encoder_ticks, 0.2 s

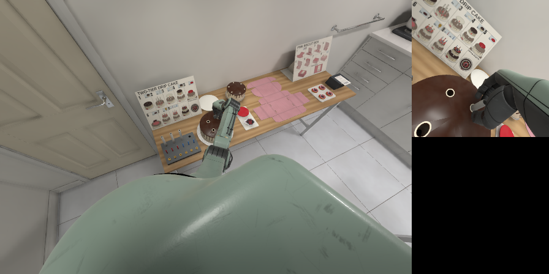R joints 61 34 54 26 -58 -50, 497 -568 917, 1 -8 -100, 94 -34 3, 31, tips 19 31 149, 31 80 150, 8 81 150, -14 49 79. Torso joints 788. Base. Head -44 60. Camera 78 -47 1751, 36 -34 -87, -69 -72 0
2740,2440,2663,2339,1392,1481,31,19,31,149,31,80,150,8,81,150,-14,49,79,788,0,0,2048,1550,2731

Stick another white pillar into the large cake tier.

2738,2433,2717,2327,1350,1505,30,19,32,149,31,81,150,8,80,150,-14,49,80,788,0,0,2048,1550,2731
